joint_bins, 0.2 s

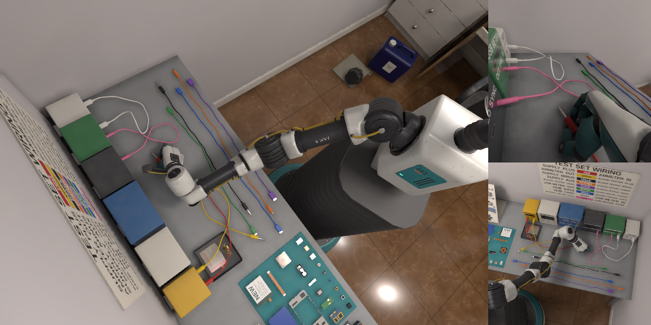R joints 30 37 41 -11 -86 143, 352 -707 -3, 17 -39 -91, -91 -42 0, 16, tips 17 25 106, 17 69 108, 6 43 74, -10 40 66, -22 39 60. Torso joints 335. Base. Camera 591 -435 1118, -35 0 -94, -51 84 18

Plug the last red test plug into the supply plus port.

128 128 128 128 128 128 25 128 132 128 128 124 128 128 128 128 128 128 128 128 128 128 128 128 128 128
